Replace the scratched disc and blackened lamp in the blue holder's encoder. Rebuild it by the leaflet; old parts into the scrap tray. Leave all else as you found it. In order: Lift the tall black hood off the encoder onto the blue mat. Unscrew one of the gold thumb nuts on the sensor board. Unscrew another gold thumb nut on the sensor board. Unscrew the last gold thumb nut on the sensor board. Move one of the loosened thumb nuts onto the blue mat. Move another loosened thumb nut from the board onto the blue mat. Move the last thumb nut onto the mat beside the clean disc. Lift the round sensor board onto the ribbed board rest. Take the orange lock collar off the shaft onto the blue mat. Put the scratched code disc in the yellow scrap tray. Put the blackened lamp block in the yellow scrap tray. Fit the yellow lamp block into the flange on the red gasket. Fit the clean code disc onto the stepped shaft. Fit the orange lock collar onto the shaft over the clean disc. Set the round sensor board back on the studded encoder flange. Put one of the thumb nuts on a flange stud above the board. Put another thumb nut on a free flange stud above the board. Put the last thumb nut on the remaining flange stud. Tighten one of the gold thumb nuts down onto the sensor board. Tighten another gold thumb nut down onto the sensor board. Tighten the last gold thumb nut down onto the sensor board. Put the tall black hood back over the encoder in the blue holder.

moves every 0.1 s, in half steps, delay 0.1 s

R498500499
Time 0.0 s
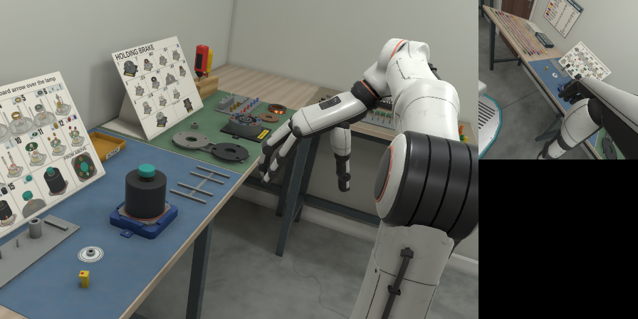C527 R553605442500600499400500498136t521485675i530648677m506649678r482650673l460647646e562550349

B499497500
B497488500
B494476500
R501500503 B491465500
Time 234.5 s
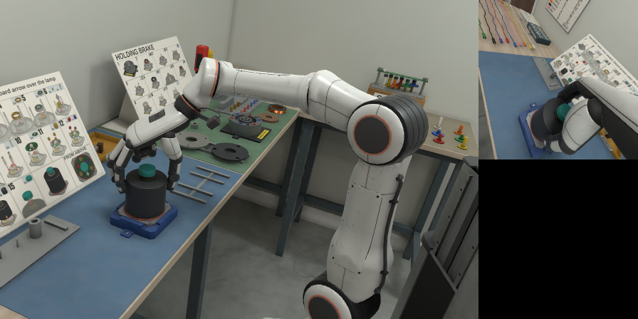C527 R468634468499600500403499476086t521514677i534622678m509621678r485561579l469560572e571558408

R503530499t503544492i498478498m499477496
R503532499
hold
Rt504545492
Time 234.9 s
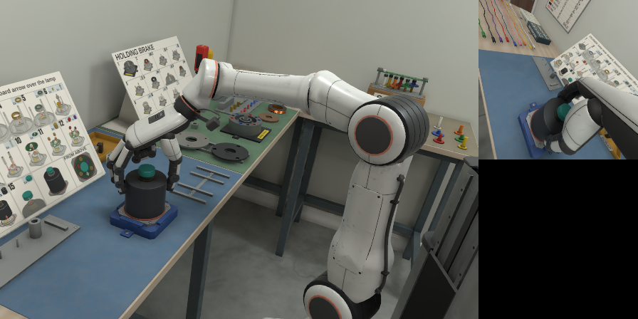C527 R468634467499600501403500476086t521514676i534622678m508621678r485561579l469560572e571558408

hold
R502528501
R502520501
R502510501
R502502501
R502494501
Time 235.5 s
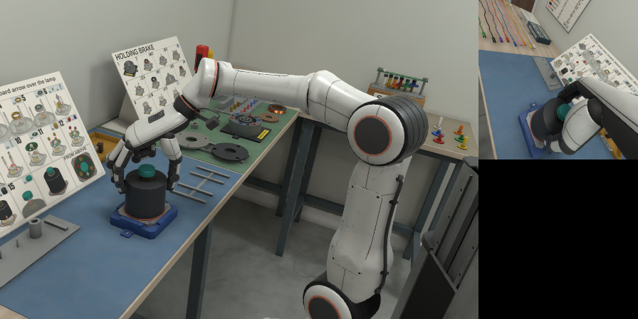C527 R468634467500600501403500476086t521514677i534622678m508621678r485561579l469560572e571558408

R502492501
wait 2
R503496499t501523498i499489500m500488498
R503500499t499500500i500499500m500499500
Rt500499500i500501500m500501500
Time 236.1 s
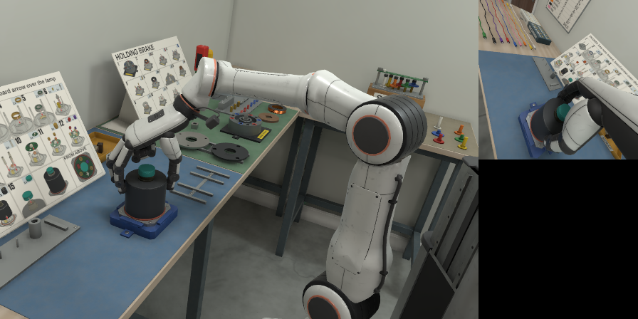C527 R468634468500600501403500476086t521514677i534622678m508621678r485561579l469560572e571558408

R502494501t500499500i500501500m500501500
R502466501t500499500i500502500m500501500
R503432499t500498500i500502500m500502500
R504416498t500491500i500508500m500508500r500498505l501498505
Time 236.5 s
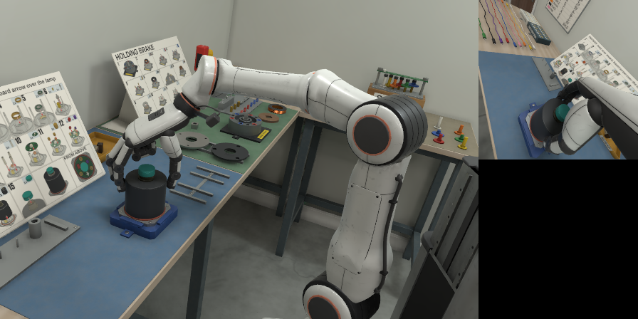C527 R468631468500600501403500476092t521511677i534625678m508624678r485561579l469560572e571558408

R507420497t500495500i499505500m500506500l500499505
R519430493t500492500i499508500m500509500r500498510l502496506
R534438486t501493500i500507500m500507500r500498507l501498506
R550446479i500504500m501504500r500500505l500500504
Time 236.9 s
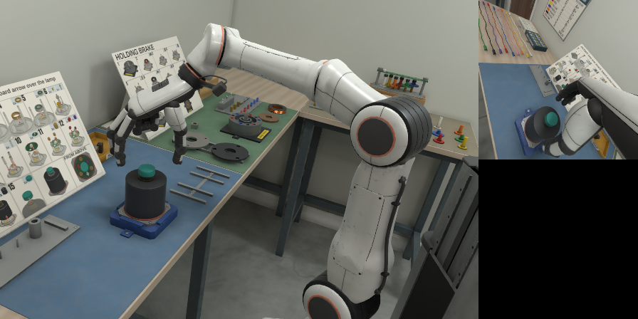C527 R470614467500600501403500476106t521504677i534632678m508631678r485559585l469558577e573558406

R556454478t500497500i500499500r500500503l500500504
R536474484i500498500m500499500r500500503l501499503
Rl501499503
R500504500r500499502
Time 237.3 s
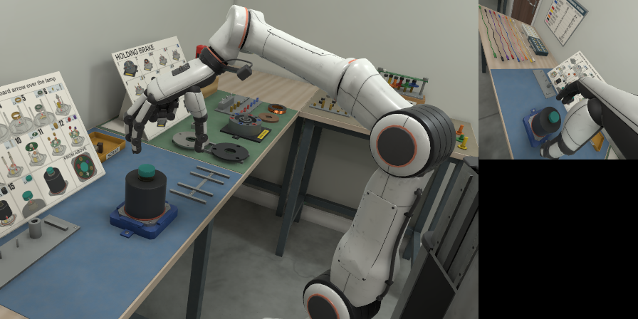C527 R480604463499600501403499477116t521498677i534635678m509636678r486558592l469556583e579558400

hold
hold
hold
hold
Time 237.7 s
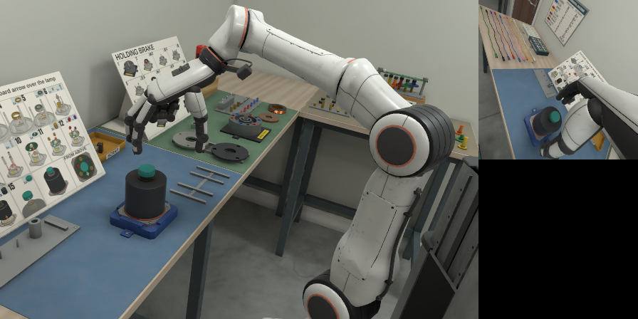C527 R480605463500600501403500476116t521498677i534635678m509635678r486557594l469556585e579558400

R500500500
hold
hold
hold
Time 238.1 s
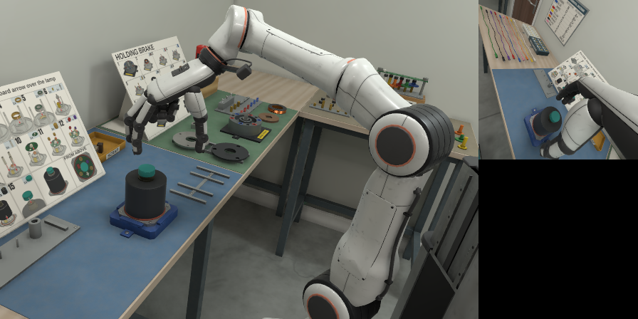C527 R480605463500600501403500476116t521498677i534635678m509635678r486557594l469556585e578558401

hold
